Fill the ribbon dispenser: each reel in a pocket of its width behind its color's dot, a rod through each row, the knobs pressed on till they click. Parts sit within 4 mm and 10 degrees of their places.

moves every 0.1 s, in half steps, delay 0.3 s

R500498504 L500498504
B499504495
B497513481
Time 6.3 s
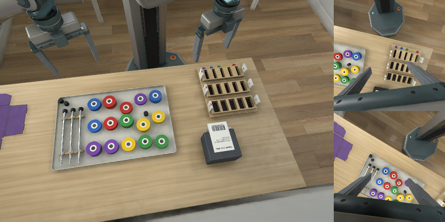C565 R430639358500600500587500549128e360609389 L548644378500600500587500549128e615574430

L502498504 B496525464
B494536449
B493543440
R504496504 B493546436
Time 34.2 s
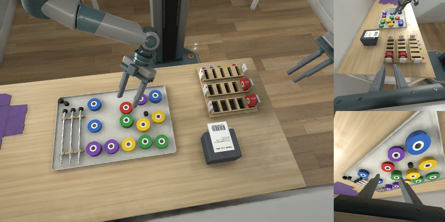C565 R464683344461575447580499440069e412598389 L627658360437574479468500595028e677607460

R499504503
hold
hold
hold
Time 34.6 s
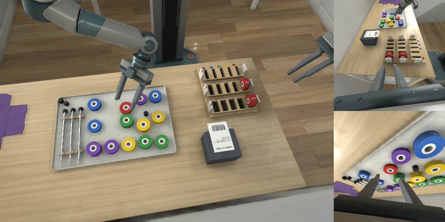C565 R463685344460575447580500440069e412599389 L627658360437574479469500595028e677607460

R499506503
R498516501
R498530501499500503500
R498542501
R501542502e515522488
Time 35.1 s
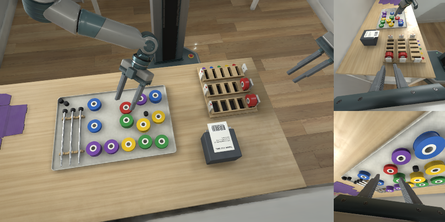C565 R463686344460575447580500440069e412600389 L627658360437574479469500595028e677607460

R500534500e512514492
Re511508494
R499510503
hold
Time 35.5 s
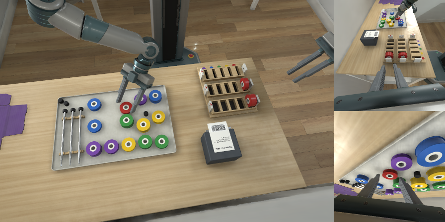C565 R463693344459574446580500440069e415603388 L627658360437574479468500595028e677607460

hold
R499500503500500500460
R499500503500500500460
R499500503500500500460
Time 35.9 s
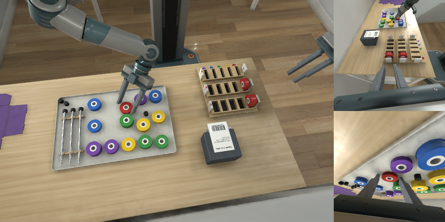C565 R463694344459574446580500440069e415604387 L627658360437574479469500595028e677608460

R499498503500500500490
R499498503500500500490
R499498503500500500490
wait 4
R498488501
R500474500
R505450502501500497500
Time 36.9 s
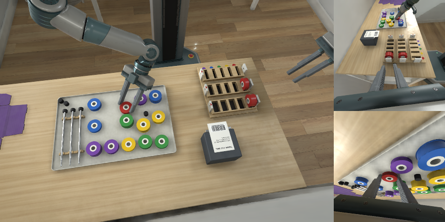C565 R463694344459574446580501440054e415604387 L627658360437574479469500595028e677608460

R513428508504502494500
R538414517508506487500
R565410528514510478500
R599418542519516468500
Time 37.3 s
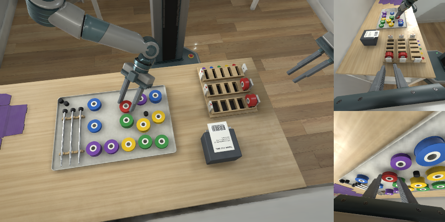C565 R464688345460575447580500440054e414600388 L627658360437574479469500595028e677608460

R626428551522518460500e544456487
R646444559527520455500
R655458562529522450500
R663474566530524447500
